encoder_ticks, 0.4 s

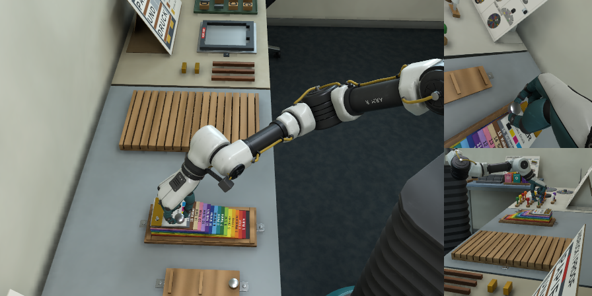R joints 1 49 94 43 -57 10, 456 -499 921, 0 0 -100, 100 -10 0, 9, tips 15 30 124, 16 63 125, 7 45 63, -10 43 56, -22 42 50. Torso joints 439. Base. Camera 747 57 1853, -41 -54 -74, -79 61 0
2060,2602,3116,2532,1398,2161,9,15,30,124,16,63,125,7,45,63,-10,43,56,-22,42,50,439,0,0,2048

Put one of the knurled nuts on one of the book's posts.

2151,2644,2910,2648,1445,2021,0,16,41,122,17,52,122,6,45,63,-11,43,56,-21,41,51,438,0,0,2048
